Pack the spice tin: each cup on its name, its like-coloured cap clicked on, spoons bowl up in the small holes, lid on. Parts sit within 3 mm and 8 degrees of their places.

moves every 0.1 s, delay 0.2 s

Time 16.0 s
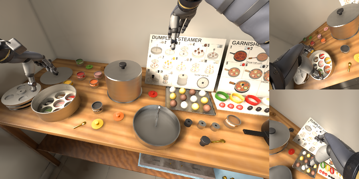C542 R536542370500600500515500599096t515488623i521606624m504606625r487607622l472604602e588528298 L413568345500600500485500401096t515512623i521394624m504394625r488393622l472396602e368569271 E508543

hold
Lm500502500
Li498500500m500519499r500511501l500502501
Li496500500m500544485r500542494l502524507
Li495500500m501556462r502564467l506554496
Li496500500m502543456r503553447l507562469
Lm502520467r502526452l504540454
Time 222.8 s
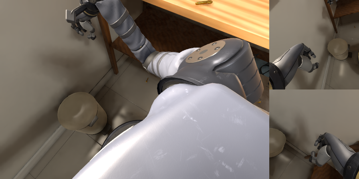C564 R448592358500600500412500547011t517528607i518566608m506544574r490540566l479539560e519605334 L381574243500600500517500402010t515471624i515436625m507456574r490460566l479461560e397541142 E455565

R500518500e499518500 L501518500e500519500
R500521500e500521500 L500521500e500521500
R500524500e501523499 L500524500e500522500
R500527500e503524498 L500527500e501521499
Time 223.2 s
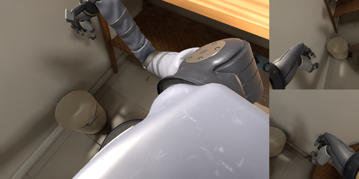C564 R448592358500600500412500547011t517528607i518566608m506544574r490540566l479539560e519605334 L381573243500600500517500402010t515471624i515436625m507456574r490460566l479461560e397541142 E455565

R500526500e503524498 L500526500e501520499
R500523500e501522499 L500523500e500521500
R500520500e500520500 L500520500e500521500
R500519500e500520500 L500520500e500520500
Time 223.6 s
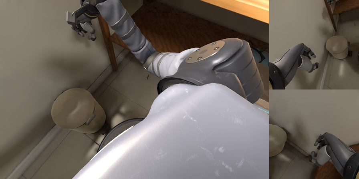C564 R448593358500600500412500547011t517528607i518566608m506544574r490540566l479539560e520606333 L381575243500600500517500402010t515471624i515436625m507456574r490460566l479461560e397541142 E455565

R500520500e500520500 L501520500e500519500
R500520500e500520500 L501519500e500520500
R500521500e500520500 L500520500e500520500
R500520500e500520500 L500520500e500520500
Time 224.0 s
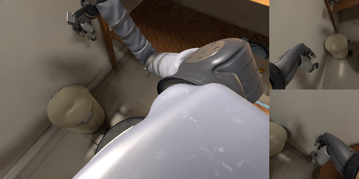C564 R448593358500600500412500547011t517528607i518566608m506544574r490540566l479539560e520606333 L381575243500600500517500402010t515471624i515436625m507456574r490460566l479461560e397541142 E455565

R500519500e499520500 L500520500e500520500
R500518500e499520501 L500519500e500521500
R500520500e500521500 L500521500e500521500
R501521500e501521500 L500521500e500521500
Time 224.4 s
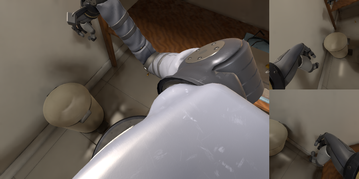C564 R448593358500600500412500547011t517528607i518566608m506544574r490540566l479539560e520605333 L381575243500600500517500402010t515471624i515436625m507456574r490460566l479461560e397540142 E455565

R501521500e500521500 L500520500e500521500
R500522500e500521500 L500521500e500521500
R500521500e500521500 L500521500e500521500
R500520500e500520500 L500520500e500521500
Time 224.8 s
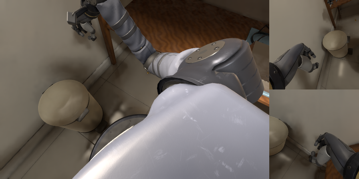C564 R448593358500600500412500547011t517528607i518566608m506544574r490540566l479539560e520606333 L381575243500600500517500402010t515471624i515436625m507456574r490460566l479461560e397541142 E455565

R500519500e500520500 L500520500e500520500
R500520500e500520500 L500520500e500520500
R500520500e499520500 L500520500e500521500
R500521500e500521500 L500521500e500521500
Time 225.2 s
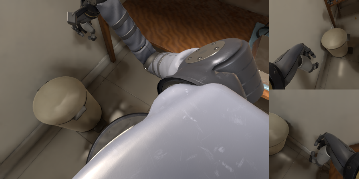C564 R448593358500600500412500547011t517528607i518566608m506544574r490540566l479539560e520606333 L381575243500600500517500402010t515471624i515436625m507456574r490460566l479461560e397541142 E455565

R500521500e500521500 L500521500e500521500
R500522500e500521500 L501521500e500521500
R500520500e500520500 L501520500e500521500
R500519500e499519501 L500519500e500520500
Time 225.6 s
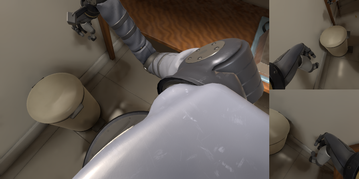C564 R448593358500600500412500547011t517528607i518566608m506544574r490540566l479539560e520606333 L381575243500600500517500402010t515471624i515436625m507456574r490460566l479461560e397541142 E455565

R500519500e499520501 L500519500e500520500
R500522500e500522500 L500522500e500521500
R500522500e500522500 L500522500e500522500
R500522500e500522500 L500522500e500522500
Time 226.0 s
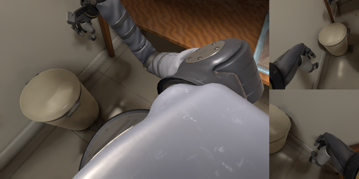C564 R448593358500600500412500547011t517528607i518566608m506544574r490540566l479539560e520606334 L381575243500600500517500402010t515471624i515436625m507456574r490460566l479461560e397541142 E455565

R500522500e500522500 L500522500e500522500
R500522500e500522500 L500522500e500522500
R500521500e500522500 L500521500e500522500
R500521500e500521500 L500521500e500522500
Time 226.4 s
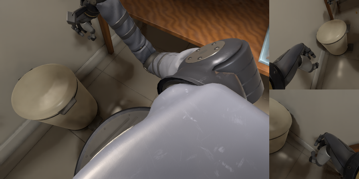C564 R448593358500600500412500547011t517528607i518566608m506544574r490540566l479539560e520606334 L381575243500600500517500402010t515471624i515436625m507456574r490460566l479461560e397541142 E455565

R500521500e500521500 L500521500e500521500
R500521500e500521500 L500521500e500521500
R501519500e499520501 L500519500e500521500
R500516500e497519502 L500516500e499522501
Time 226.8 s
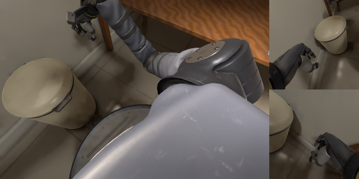C564 R448593358500600500412500547011t517528607i518566608m506544574r490540566l479539560e520606334 L381575243500600500517500402010t515471624i515436625m507456574r490460566l479461560e397541142 E455565

R500513500e497516502 L500513500e499520501
R500510499e499511501 L500509500e500513500
R500506500e500506500 L500507500e500507500
R500504500
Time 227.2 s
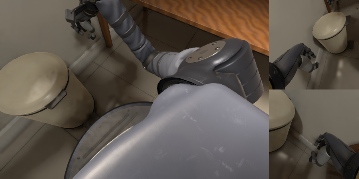C564 R448591358500600500412500547011t517528607i518566608m506544574r490540566l479539560e519604334 L381573243500600500517500402010t515471624i515436625m507456574r490460566l479461560e397541142 E455565

R500502500
hold
hold
R504509502t500501500i500499500e513502502
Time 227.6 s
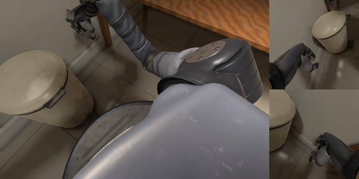C564 R448592358500600500412500547011t517528607i518566608m506544574r490540566l479539560e519604334 L381573243500600500517500402010t515471624i515436625m507456574r490460566l479461560e397540142 E455565

R509520504t500503499i500497499m500500499r500500499l500501499e527505502
R515532505500499500500t500502500i500498500m500500501r499500500l500501500e536511495
R519540506t500502499i500498499m501500500r500500499l500500499
R521545508500499500500t500500501i500500501m500500501r500500501l500500501
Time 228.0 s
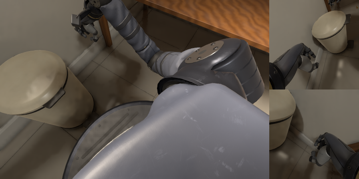C564 R452599359500600500412500547009t517530606i518564607m506543573r490540566l479539559e528606334 L381573243500600500517500402010t515471624i515436625m507456574r490460566l479461560e397540142 E455565

R522546509500499500500t500501499i500498499r501500500l501500500
R522546508t501503499i501496499m500500497r500500498l500500498
R522546508501499500500t500499500i500499500m500501500r499500500l501500500
R522547508t500499501i500501501m500500501r500500501l500500501
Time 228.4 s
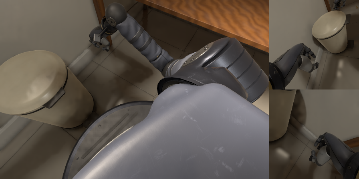C564 R461619362500600500411500545006t518531606i518562607m506543574r490540566l479539559e545612325 L381573243500600500517500402010t515471624i515436625m507456574r490460566l479461560e397540142 E455565

R523547509500499500500r500500501
R524545510500499500500
R525543511500499500500e521502483
R529540515500499500500
